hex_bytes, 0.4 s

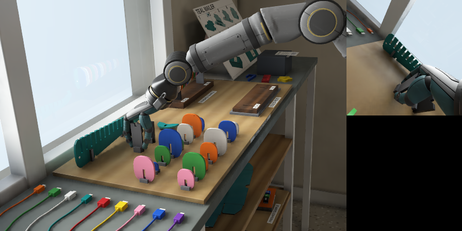R -110 425 1002, -4 100 -8, -90 0 43, 12, tips 13 22 104, 13 57 105, 5 37 55. Base. Camera 457, -2 34 94, 100 6 0

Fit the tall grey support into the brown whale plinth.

6D779755480582F808FFF80080080080080080080180E7E7800800800
